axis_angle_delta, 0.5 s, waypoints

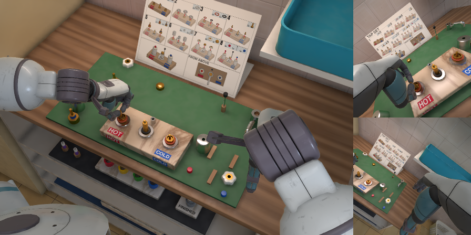R 628 -79 364, 0 0 -100, 90 44 0, 119, tips 21 -14 152, 30 130 154, 6 130 155. L 566 407 87, 0 -1 -100, -97 -25 0, 0, tips 24 -46 133, 28 -69 135, 9 -56 79. Base. Camera 236 -276 1043, 38 46 -80, 76 -65 -1

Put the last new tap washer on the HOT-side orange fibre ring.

right position: 0.0 0.0 0.0
left position: 0.2 -0.3 -0.2; rotation: 0.06 -0.65 0.76 0.1; thumb: 0.1 -0.5 -0.2; index: 0.1 0.5 -0.2; middle: 0.0 0.0 0.0
base: 0.0 0.0 0.0
